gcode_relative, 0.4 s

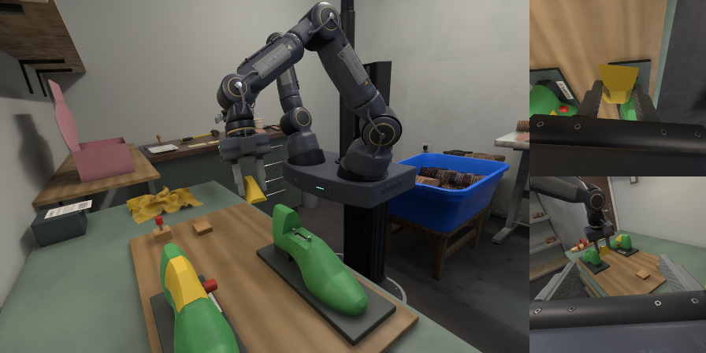R 369 -176 286, 58 81 -7, 81 -58 -10, 110. L 518 190 151, 7 31 -95, -98 22 0, 41. Base. Camera 771 672 356, -49 -81 -31, -84 54 -9

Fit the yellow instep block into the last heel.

T1 G91 G1 X0.1 Y0.4 Z0.0
T2 G91 G1 X-8.6 Y90.2 Z29.7 A0.0 B-0.1 C5.9 S27.7
